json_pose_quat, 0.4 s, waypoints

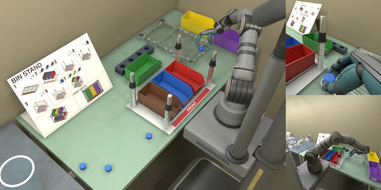R 397 -266 119, -17 56 -81, 95 30 1, 20, tips 12 22 104, 18 54 106, 4 54 105. Base. Camera -201 884 1146, 44 -51 -74, -75 -66 1
{"arm": {"position": [0.397, -0.266, 0.119], "rotation": [0.244, -0.563, -0.767, -0.186], "gripper": 0.020, "thumb": [0.012, 0.022, 0.104], "index": [0.018, 0.054, 0.106], "middle": [0.004, 0.054, 0.105]}, "base": [0.000, 0.000, 0.000]}

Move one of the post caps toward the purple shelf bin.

{"arm": {"position": [0.323, -0.311, 0.059], "rotation": [0.266, -0.480, -0.821, -0.157], "gripper": 0.005, "thumb": [0.014, 0.036, 0.101], "index": [0.017, 0.044, 0.103], "middle": [0.004, 0.050, 0.103]}}
